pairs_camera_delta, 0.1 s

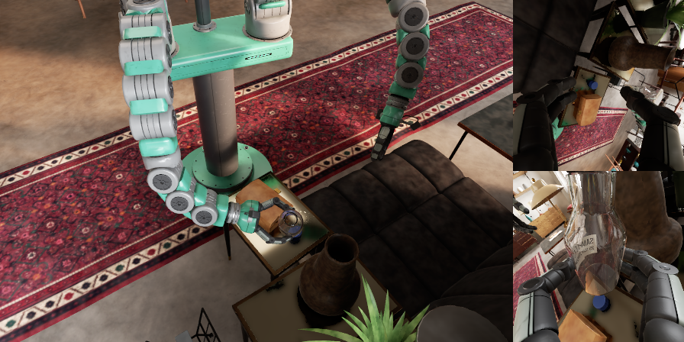R 90 152 1011, 96 22 17, -17 95 -27, 61, tips 0 -41 145, 12 37 147, -12 38 146. L 361 -48 1062, -30 92 24, -40 10 -91, 64, tips 0 41 145, 12 -40 146, -12 -40 147. Camera 1511, 0 -66 -75

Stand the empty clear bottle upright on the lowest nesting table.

R: position x=-18 y=+25 z=+34 rotation rx=-9.5 ry=-1.8 rz=+1.0 grip=-15 thumb thumb_x=+0 thumb_y=+29 thumb_z=-7 index index_x=+0 index_y=-26 index_z=-6 middle middle_x=+0 middle_y=-26 middle_z=-6 | L: position x=-1 y=+1 z=-1 grip=+1 thumb thumb_x=+0 thumb_y=+1 thumb_z=+0 index index_x=+0 index_y=+0 index_z=+0 middle middle_x=+0 middle_y=+0 middle_z=+0
